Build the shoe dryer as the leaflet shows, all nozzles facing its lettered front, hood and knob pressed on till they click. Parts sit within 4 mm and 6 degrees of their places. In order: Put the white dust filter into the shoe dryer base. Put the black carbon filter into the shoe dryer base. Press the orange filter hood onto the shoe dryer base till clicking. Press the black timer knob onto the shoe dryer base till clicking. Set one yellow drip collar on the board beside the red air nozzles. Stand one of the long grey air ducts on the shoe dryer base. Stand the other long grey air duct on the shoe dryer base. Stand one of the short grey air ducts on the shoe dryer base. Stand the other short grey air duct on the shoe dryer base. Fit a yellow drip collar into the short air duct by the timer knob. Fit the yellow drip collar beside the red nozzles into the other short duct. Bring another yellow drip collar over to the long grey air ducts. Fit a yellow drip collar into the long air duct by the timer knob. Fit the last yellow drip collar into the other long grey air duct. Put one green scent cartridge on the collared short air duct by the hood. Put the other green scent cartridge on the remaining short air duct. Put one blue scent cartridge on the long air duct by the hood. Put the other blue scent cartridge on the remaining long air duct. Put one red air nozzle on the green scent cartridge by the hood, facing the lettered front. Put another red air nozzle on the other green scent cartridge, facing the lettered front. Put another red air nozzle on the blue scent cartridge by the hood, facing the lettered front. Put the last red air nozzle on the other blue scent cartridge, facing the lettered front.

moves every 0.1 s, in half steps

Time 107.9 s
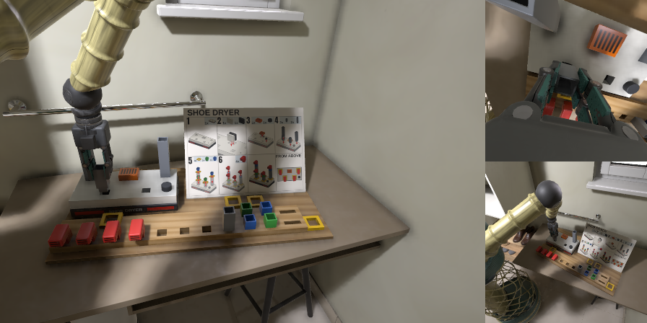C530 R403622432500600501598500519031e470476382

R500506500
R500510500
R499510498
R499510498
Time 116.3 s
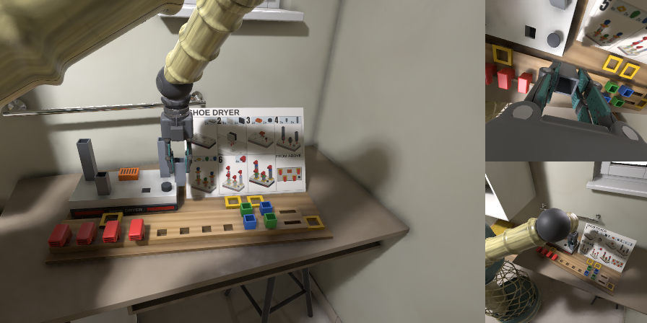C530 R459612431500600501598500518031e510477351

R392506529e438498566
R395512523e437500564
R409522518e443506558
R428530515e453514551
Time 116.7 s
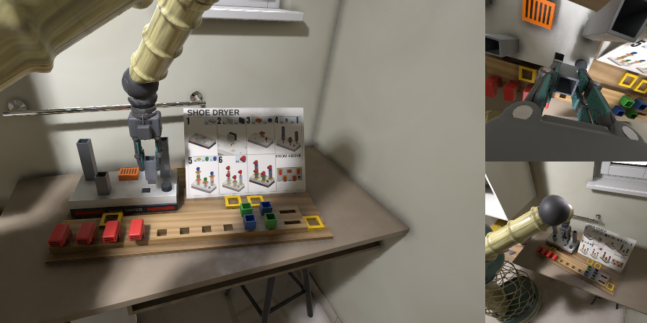C530 R437616436500600501598500519031e496477366

R456534510
R481532503
R494522499
R500510500
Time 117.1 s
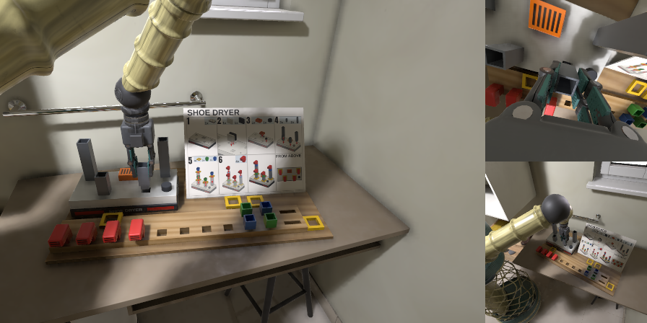C530 R433621437500600501598500519031e491480372

hold
hold
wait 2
R500502500500498500500
R500506500
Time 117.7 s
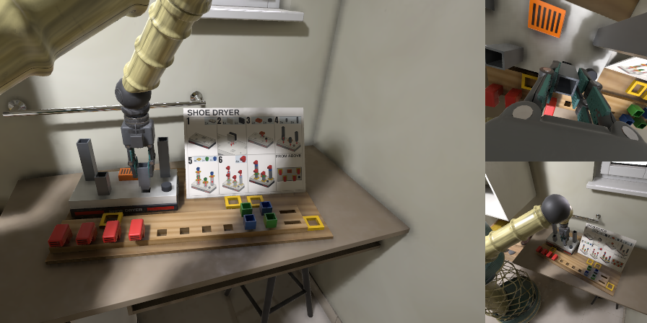C530 R433622437500600501598500519031e491481372

R500508500
R500510500
R498510501
R498510501
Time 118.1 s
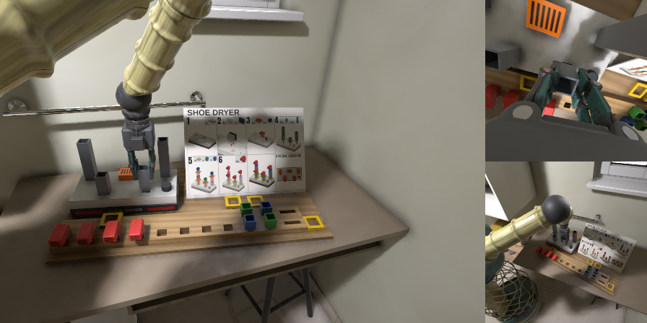C530 R433624437499600501598500519031e491482373

R500510500
R500510500
R500510500
R500510500
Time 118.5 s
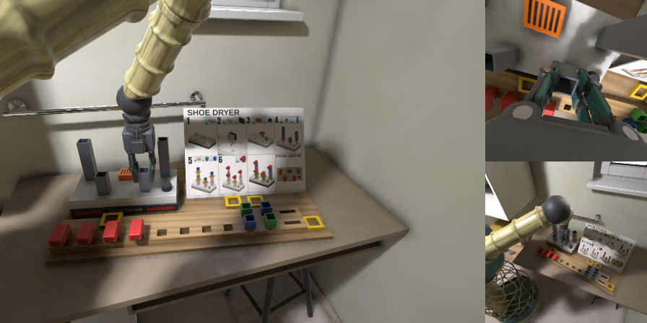C530 R433626437499600501598500519031e490483374

R500510500
R500508500500500500510e504510502
R499506498500500500509
R499502498
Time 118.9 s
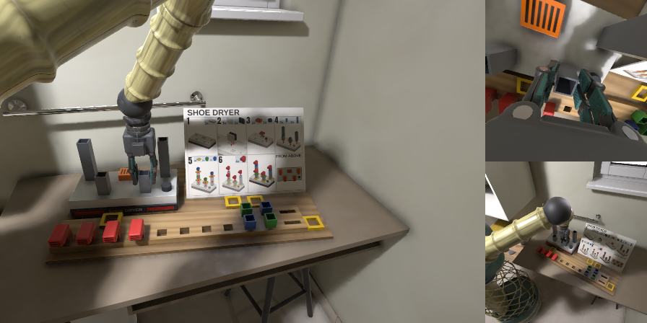C530 R433628437499600501598500519041e491485375

hold
hold
hold
hold
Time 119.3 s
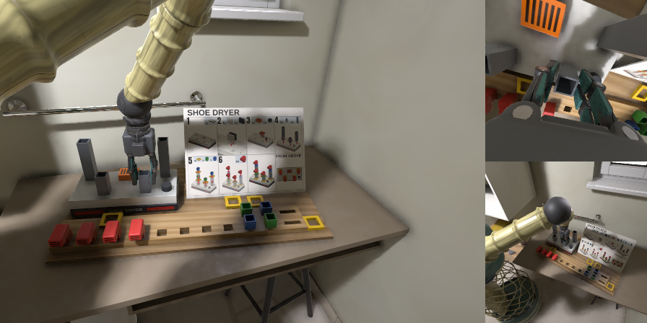C530 R433628437499600501598500519040e491484375

R500484500
R500466500
R500450500
R502440499500500500526e514470471
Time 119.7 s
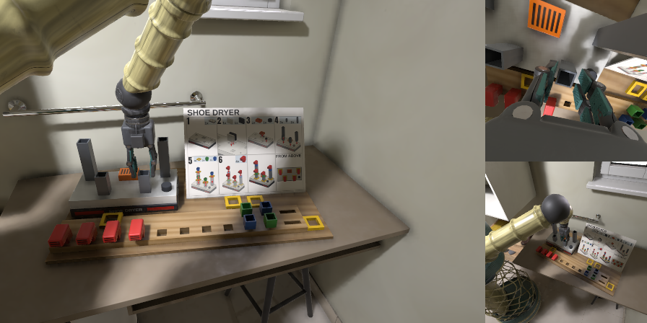C530 R433622437499600501598500519040e491480372

R512428497e525468459
R530422494e533464449
R557438488e546474443
R580466482e555490441
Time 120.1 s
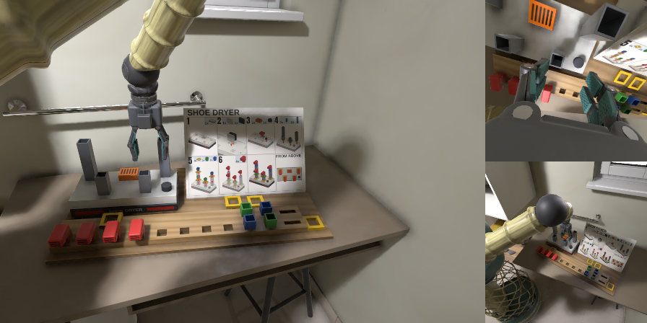C530 R442606435499600501598500519066e499473361

R595496484e558508446
R602518487e556520455
R603526496e552528463
R603524506e546532469
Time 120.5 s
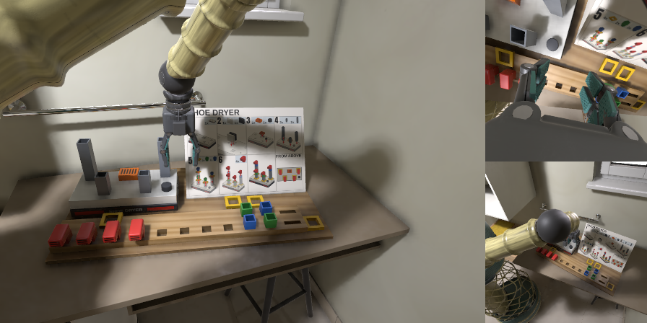C530 R465609433499600501598501519066e511477351

R599524518e538534477
R599524525e532536486
R596526532e527540494
R591532535e521544503
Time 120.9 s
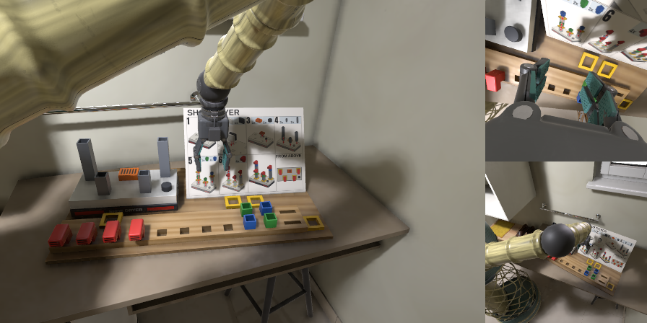C530 R487615439499600501598501519066e519485347

R581550535e513552515
R566570530e508558523
R546586522e505562528
R529592514e500560532
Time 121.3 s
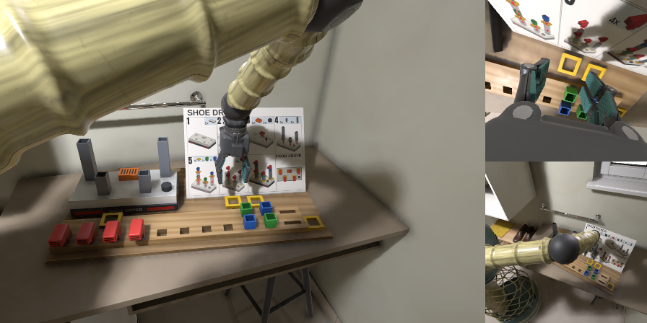C530 R500631445499600500598501519066e522498351

R513588505e494550531
R501574502e493544526
R496554501e495532518
R497536499e496524515
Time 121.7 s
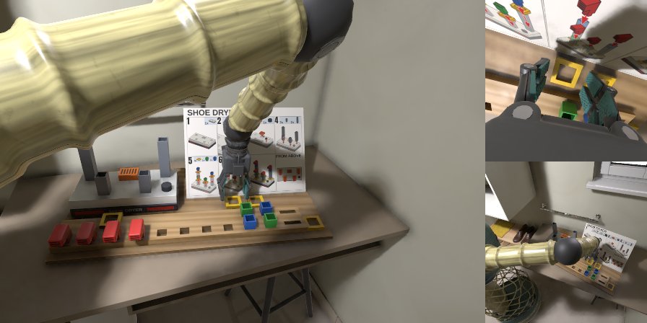C530 R501645445499600501598501519066e521508356

R498520501e497514509
R497508499e499506503
R497502499
hold
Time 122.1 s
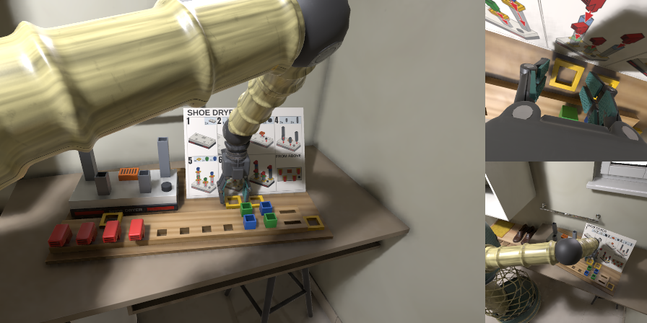C530 R501648445499600501598501519066e521510357

hold
hold
R500508500
R500516500
R497520499
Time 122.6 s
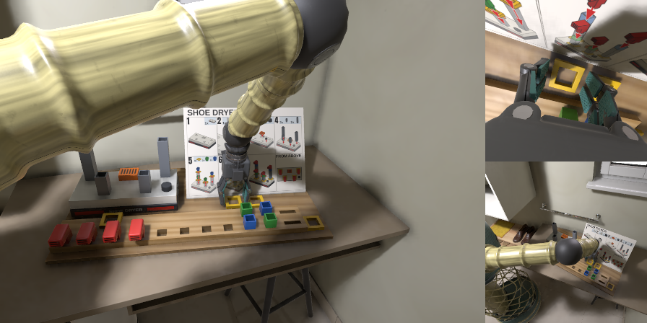C530 R501650445499600501598500519066e520511358

R497518499
hold
hold
R500498500499502498482
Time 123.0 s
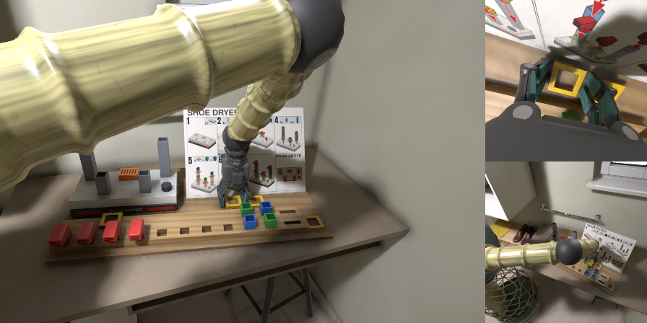C530 R501652445499600501598501519066e520512358

hold
R498500501500500500500
hold
hold
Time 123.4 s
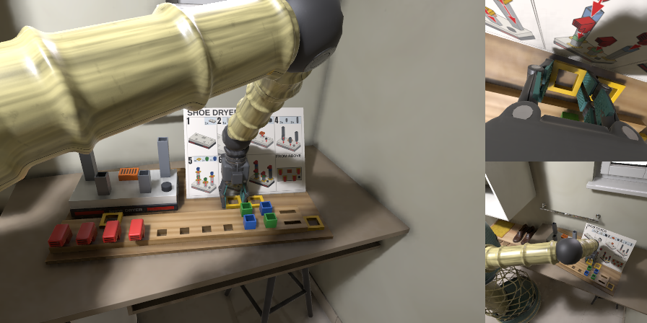C530 R501652445500600501598500519053e520512359

R500500500500500500493
hold
hold
R497484499
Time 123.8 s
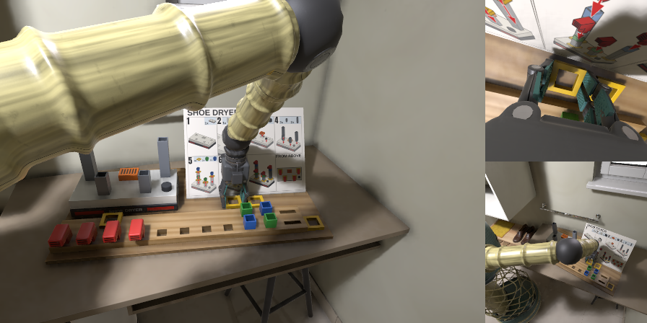C530 R501652445500600501598500519053e520512359

R493464500
R477442498e502460484
R458430495e497450485
R437430492e487446495
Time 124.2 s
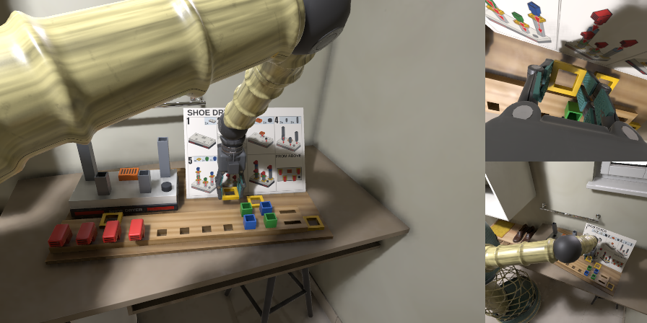C530 R497641445500600501598500519053e519504356

R418436490e478444503
R406444489e471446510
R401452489e467452515
R398460489e465460519
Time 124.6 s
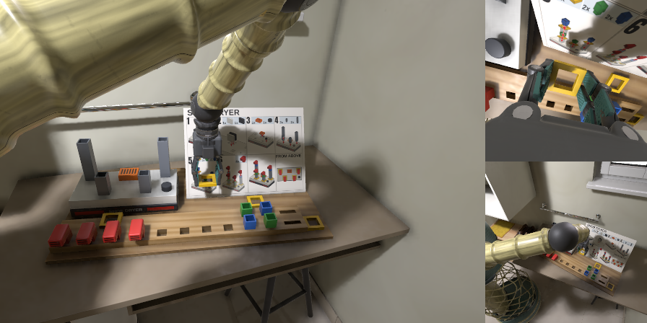C530 R477629443500600501598500519053e513492358

R398462489e461462521
R398462489e459460521
R400462488e457462522
R400462488e455464523
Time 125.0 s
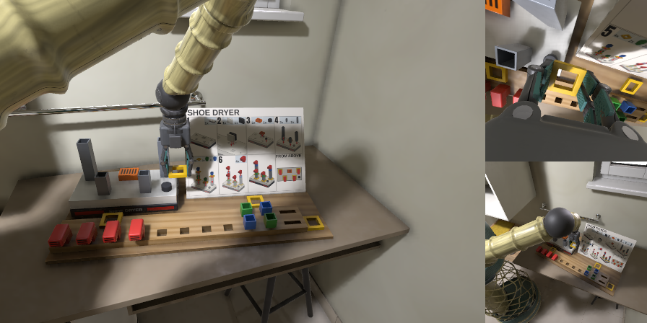C530 R455621440500600501598500519053e504483363

R401466489e454470524
R414478490
R430490492
R453506495
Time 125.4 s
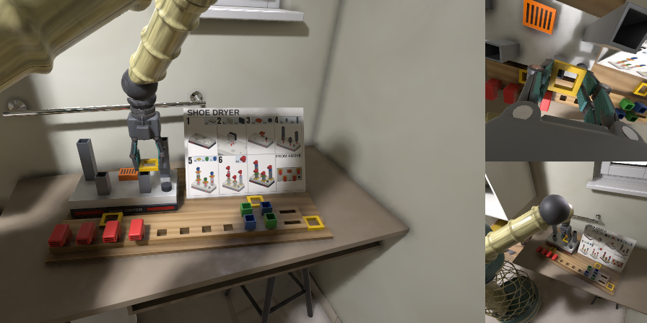C530 R438616438500600501598500519053e493477368

R476518497
R492520498
R497512499
hold
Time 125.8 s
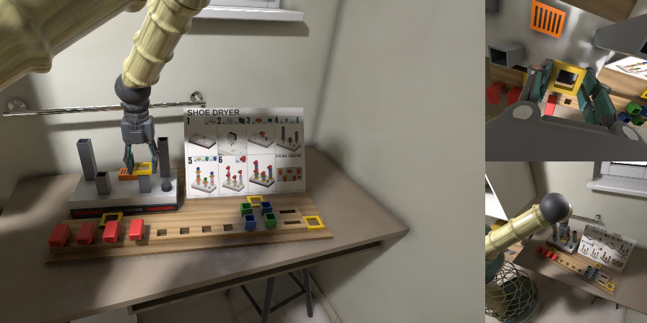C530 R433619437500600500598500519053e491479371

hold
hold
hold
R503500501
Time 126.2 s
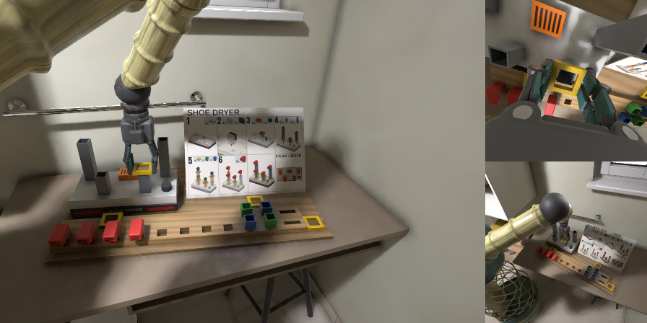C530 R433619437499600501598500519053e491479371

R502502499
R502506499e507510500
R500510500e507512503
R500510500e501508504
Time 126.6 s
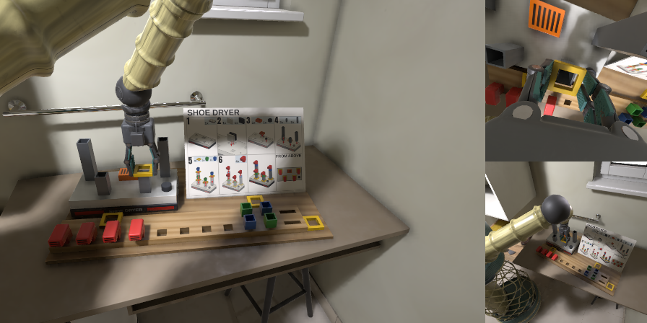C530 R433621437500600501598500519053e492480371

R497510499
R497510499
R500498500
hold
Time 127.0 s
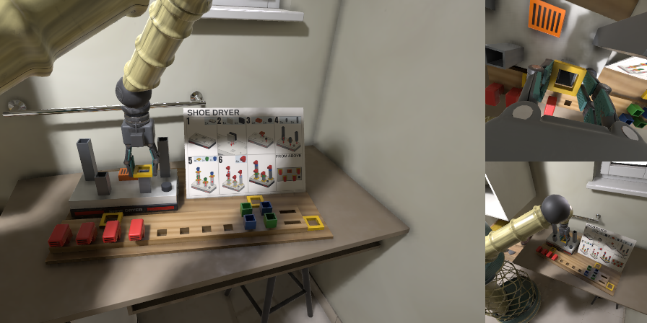C530 R433621437499600501598500519053e492480372

hold
hold
hold
R500500500
hold
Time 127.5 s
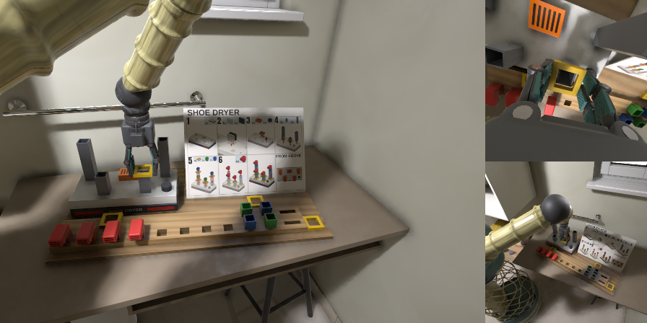C530 R433621437500600501598500519053e491480372

R500496500498500501500
R497494499
hold
R500500500
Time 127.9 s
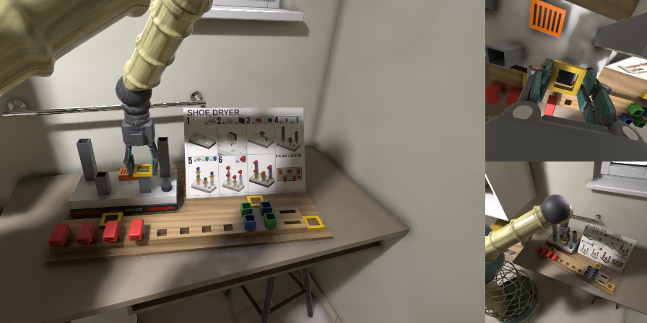C530 R433620437499600500598501519053e492480371

R500504500
R500508500
R500510500
R500510500
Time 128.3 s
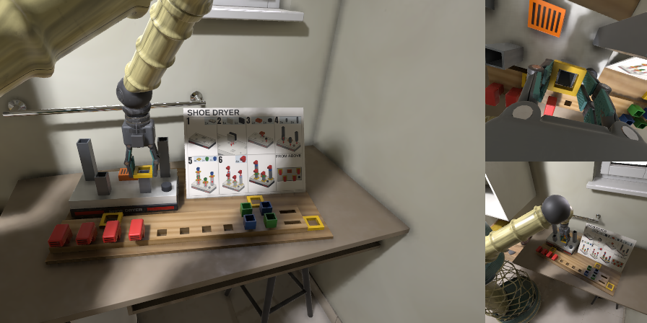C530 R433622437499600500598501519053e492481372

R499508498
R499508498
R500510500
R498508501
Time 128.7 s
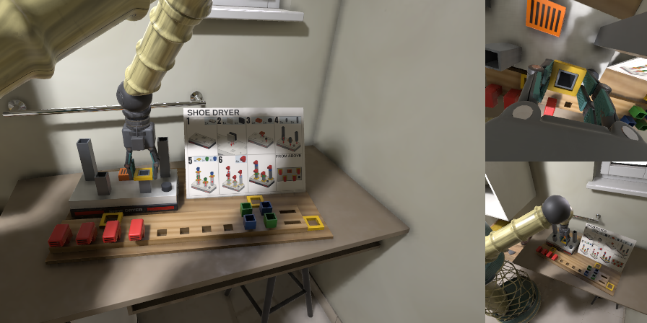C530 R433624437499600500598501519053e491482373

R498504501
R500500500
hold
hold
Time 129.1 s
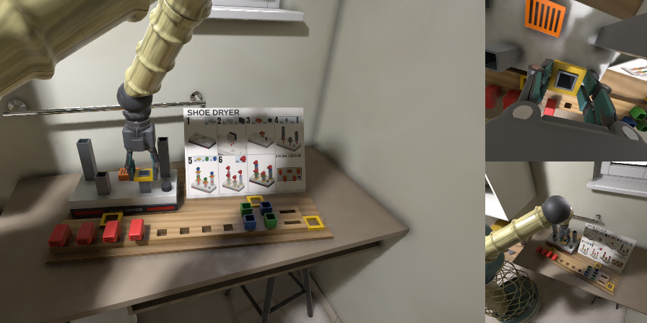C530 R433625437499600500598501519053e491482373

R500516500
R500534500e497524514
R500548500e496532519
R499550498e495532521
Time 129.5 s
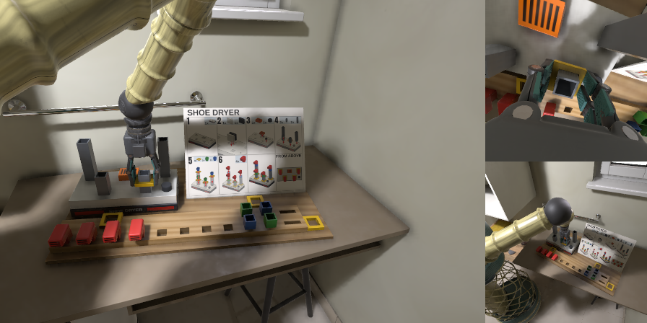C530 R433631437499600500598501519053e490487376

R499538498
R497524499500500500510
R498510501500500500509
hold
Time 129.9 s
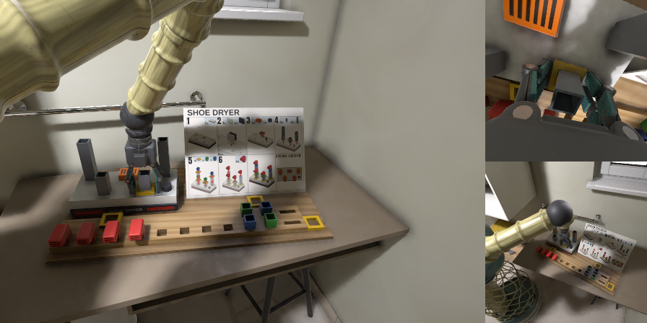C530 R433637437499600499598501519063e489490379

hold
hold
hold
R500482500
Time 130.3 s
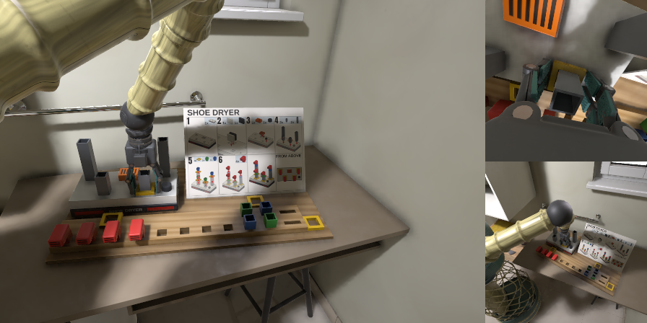C530 R433637437499600500598501519062e489490378

R500462500
R499436498e511462473
R497418495500500500504e515456466
R492412488e510446462
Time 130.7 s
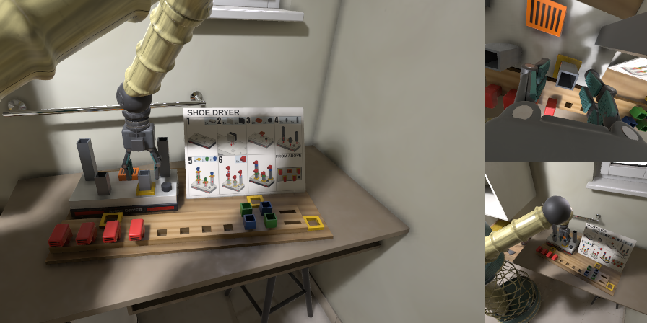C530 R433622436499600500598501519067e492482373

R484420477e504446463
R469454458e493458478
R458492441e481470496
R453532433500500500500e467486515
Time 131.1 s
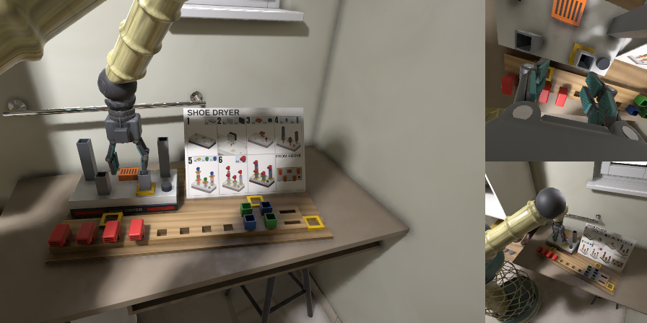C530 R426615426499600500598501519066e490473368

R453558433502500499500e455500530
R456574438e449512542
R463578445e446522549
R472578459e450530548
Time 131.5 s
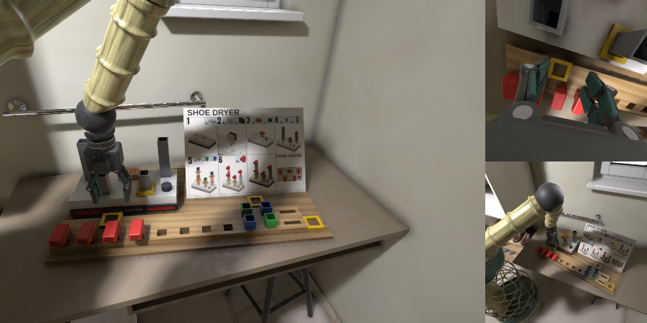C530 R417631413500600501598500519066e479474377

R482570473e460536541
R491554487e475532531
R497538495e487526521
R500522500
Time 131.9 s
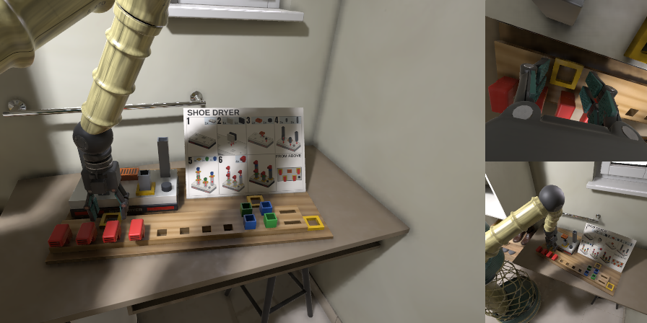C530 R415642411499600501598501519066e473481384

R500510500
hold
hold
hold
R500510500
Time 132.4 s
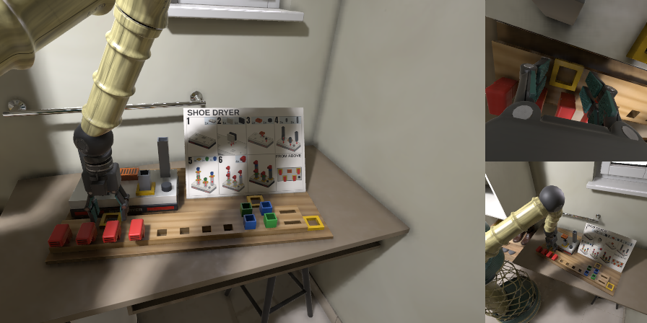C530 R415643411499600501598501519066e472482385

R499520498500502500500
R497522499
R497518499
R500510500
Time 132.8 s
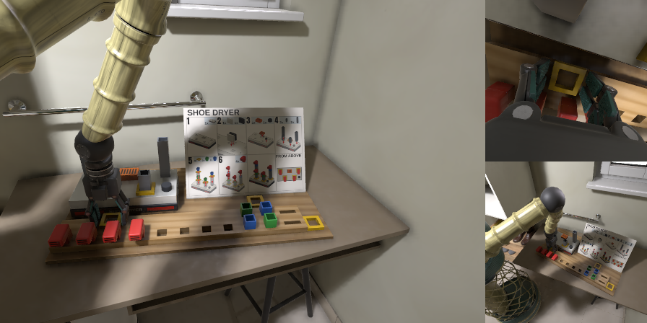C530 R415647411499600501598501518066e470485387

hold
hold
R500498500500500500482
hold
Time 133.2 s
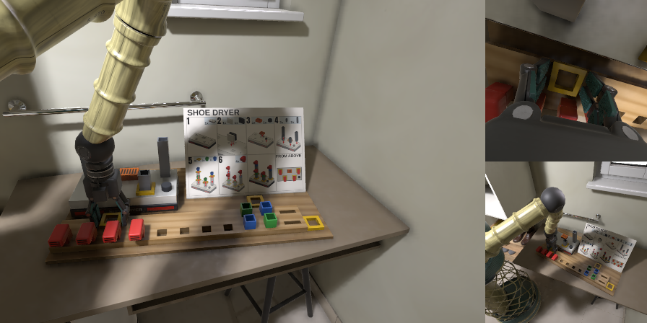C530 R415648411499600501598501518064e470485387

hold
hold
hold
R500500500500500500492
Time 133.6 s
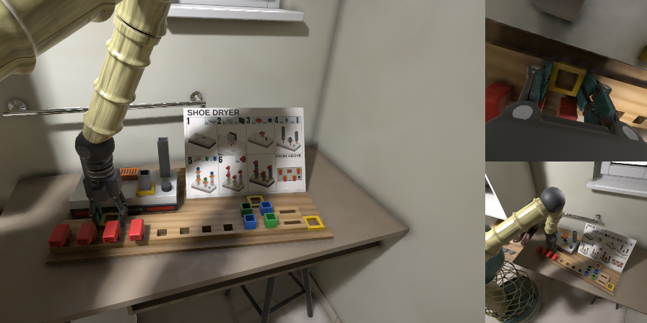C530 R415648411499600501598501518054e470485387

hold
hold
R500484500
R498464501e512474482
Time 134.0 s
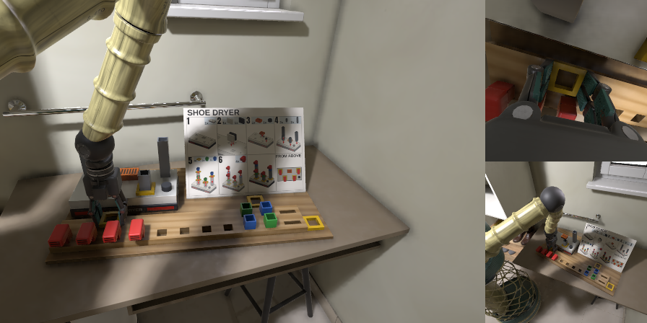C530 R415645411499600501598501518053e471484386

R497438502e520460469
R495418503e524448460
R490406517e524446457
R482404531e524454460
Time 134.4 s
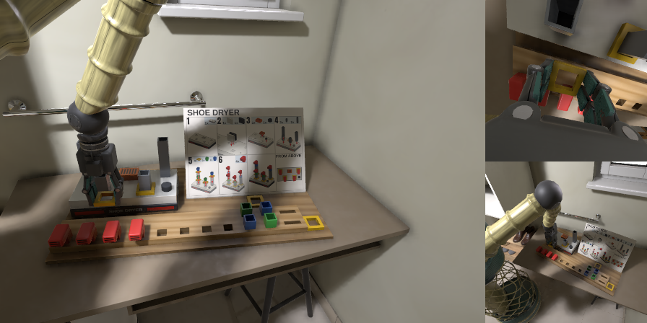C530 R414629413499600501598501518053e475473378

R471420551e512476478
R463440566e497496499
R460466573e485512517
R464490565e481522525
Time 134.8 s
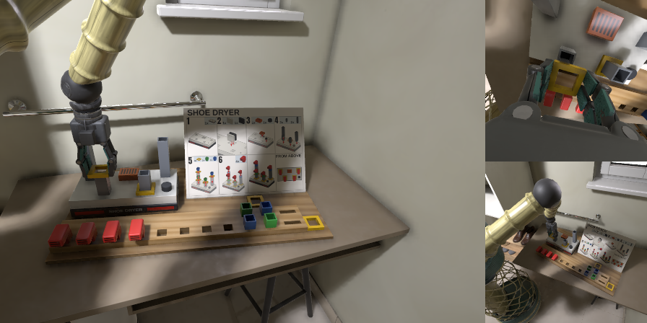C530 R406616427500600500598500518053e475471377

R476510543
R487520521
R497518507
R499510503
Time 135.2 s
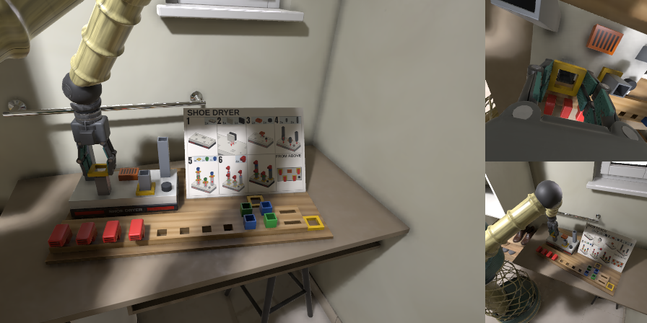C530 R403619432499600500598501518053e472475381

R500504500
hold
hold
hold
R500500500500498500500
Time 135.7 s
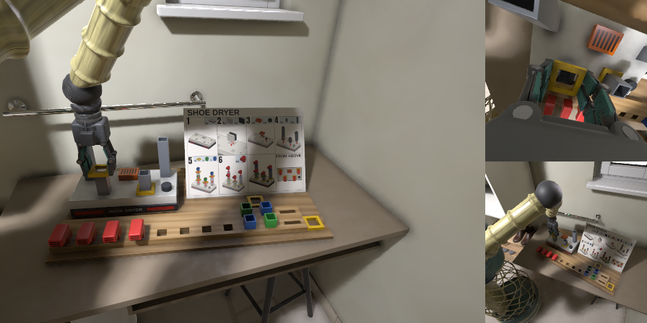C530 R404619432499600501598501518053e472476381

R500504500
R500506500
R499508498
R499508498
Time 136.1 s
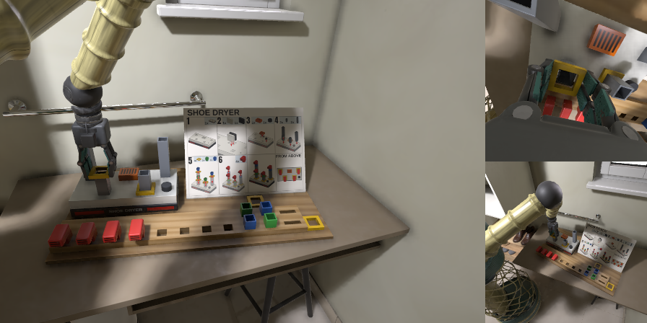C530 R404621432499600501598501519053e472476382

R500510500
R500510500
R500510500
R500510500
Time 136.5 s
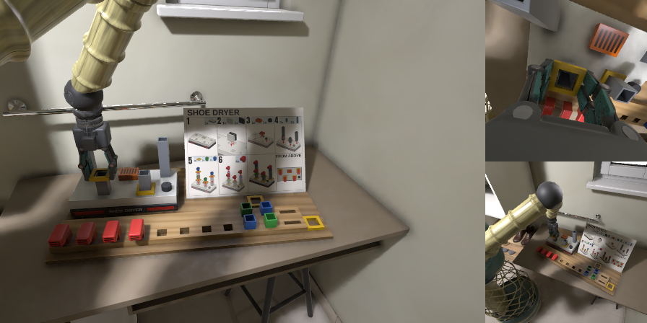C530 R404623432499600501598501519053e471477383

R499510498
R499508498
hold
hold
hold
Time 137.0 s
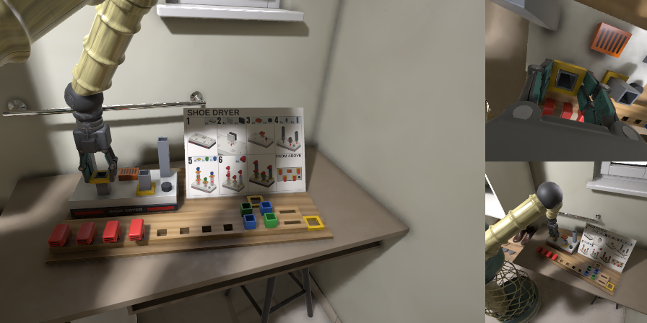C530 R404625432499600501598501519053e470478383

R500516500e502516506
R500534500
R500548500
R498548501
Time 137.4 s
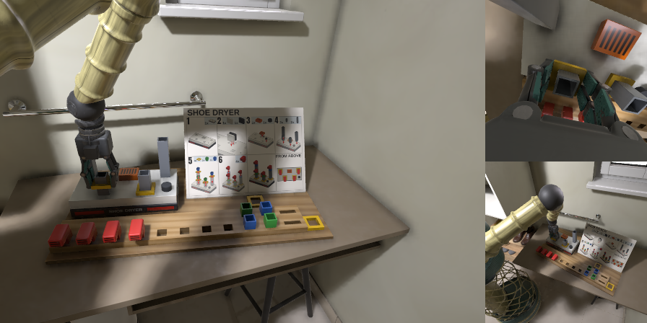C530 R404630432499600500598501519053e469483386

R498538501
R500524500500500500510e495518511
R502512499500500500509e505510504
hold
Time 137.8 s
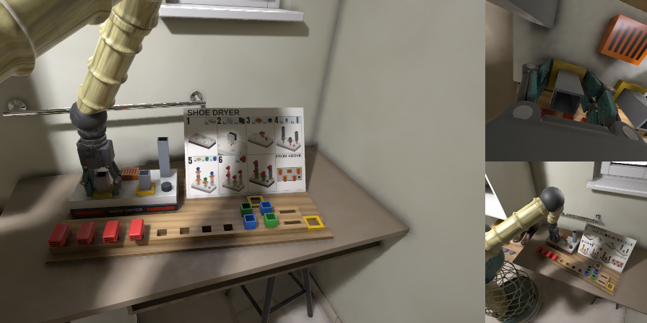C530 R404637432499600500598501519063e468487389

hold
R497498499
hold
hold
